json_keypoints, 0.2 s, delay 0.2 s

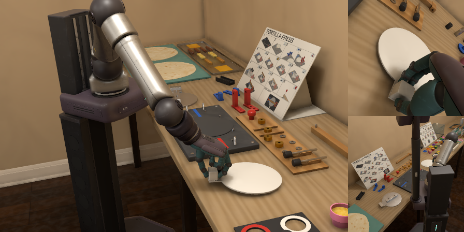R 588 -148 38, 0 1 -100, 75 67 1, 21, tips 15 27 124, 23 63 126, 6 63 126, -10 41 57, -21 41 52. Base. Camera 1176 -1078 682, -56 73 -39, 81 59 -7
{"arm": {"points": [588.1, -149.1, 158.5, 573.4, -162.0, 38.4, 603.6, -134.9, 38.6], "thumb": [15.1, 27.4, 123.8], "index": [23.4, 62.9, 125.8], "middle": [5.6, 63.0, 125.5], "ring": [-9.5, 40.8, 57.2], "little": [-21.4, 40.9, 52.0]}, "base": [0.0, 0.0, 0.000]}

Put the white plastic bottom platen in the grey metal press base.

{"arm": {"points": [555.0, -181.5, 234.8, 545.6, -189.5, 114.7, 564.9, -172.2, 114.9], "thumb": [17.2, 48.7, 117.3], "index": [21.7, 51.0, 122.0], "middle": [5.3, 52.2, 121.0], "ring": [-10.5, 41.7, 56.5], "little": [-21.1, 40.9, 51.9]}}
